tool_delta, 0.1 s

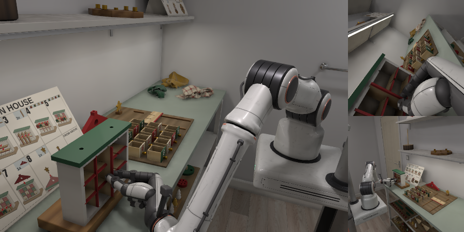R -137 452 626, -92 -1 39, 39 11 91, 0, tips 22 55 176, 25 74 179, 9 64 89, -14 61 79, -31 60 72. Base. Camera 1427, 3 38 92, 100 -7 0

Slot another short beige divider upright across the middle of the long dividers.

R500500506t503519493i502482494m500500500r500500500l501499501
